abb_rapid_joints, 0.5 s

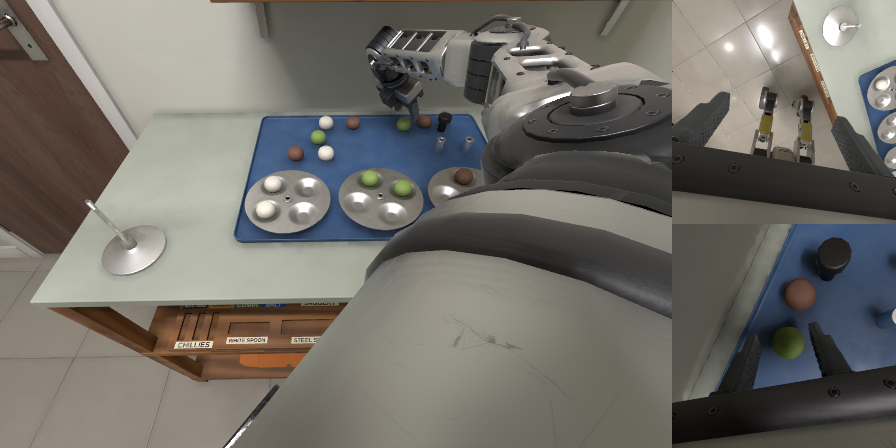R joints 61 69 -74 48 -124 72 91, 387 -726 61, -12 -52 -85, -97 23 0, 52. L joints 141 16 -122 68 -40 98 -139, 461 108 434, 0 0 -100, 0 -100 0, 110. Torso joints 394. Base. Head -51 52. Camera 87 -58 480, 39 -48 -79, -78 -63 0
T_ROB_R: MoveAbsJ [61.0,68.7,-73.7,47.7,-123.8,72.3,90.6], vmax, fine, tool0;
T_ROB_R: g_MoveTo 52.1;
T_ROB_L: MoveAbsJ [141.4,15.6,-122.3,68.2,-40.2,97.7,-138.5], vmax, fine, tool0;
T_ROB_L: g_MoveTo 110.0;
Set_torso [394.0];
Set_base [0.0,0.0,0.0];
Set_head [-51.0,52.0];

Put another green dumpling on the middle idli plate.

T_ROB_R: MoveAbsJ [58.5,65.0,-74.0,41.8,-122.9,68.7,90.2], vmax, fine, tool0;
T_ROB_R: g_MoveTo 44.6;
Set_head [-51.1,51.9];
